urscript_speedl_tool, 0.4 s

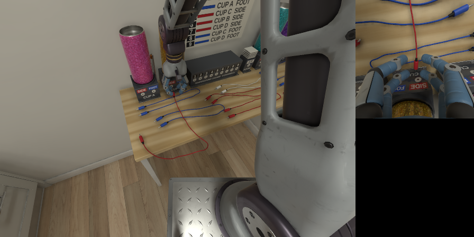R -12 428 468, 1 100 0, -97 1 -24, 26, tips 18 -21 146, 18 21 147, -18 19 147, -18 -19 147. Base. Head 0 55. Camera 493, 0 82 58, 100 0 0

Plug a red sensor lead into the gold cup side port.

speedl(in_tool([-0.003, 0.007, 0.012, 0.01, 0.00, 0.02]), a=5)
rq_move(210)
set_thumb([0.000, 0.006, -0.001])
set_index([0.000, -0.004, 0.000])
set_middle([0.000, 0.000, 0.000])
set_ring([0.000, 0.000, 0.000])
set_base([0.000, 0.000, 0.000])
set_head([0.00, 0.00])
